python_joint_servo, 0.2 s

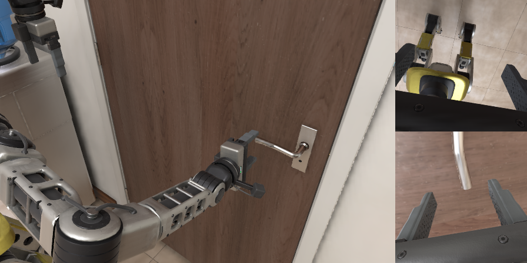R joints 52 101 -76 102 -88 -15 -97, 491 -527 1032, 99 2 -15, -15 -13 -98, 66. L joints 134 9 -85 94 -45 97 -90, 277 -36 1202, 0 0 -100, 0 -100 0, 110. Torso joints 399. Camera -88 -789 1578, 62 47 -62, 60 -80 0
right.servo_j([0.913, 1.767, -1.327, 1.783, -1.529, -0.269, -1.698])
right.gripper.move(0.066)
left.servo_j([2.346, 0.154, -1.490, 1.636, -0.788, 1.688, -1.576])
left.gripper.move(0.110)
torso.move(0.399)

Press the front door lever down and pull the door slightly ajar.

right.servo_j([0.907, 1.640, -1.352, 1.644, -1.513, -0.423, -1.629])
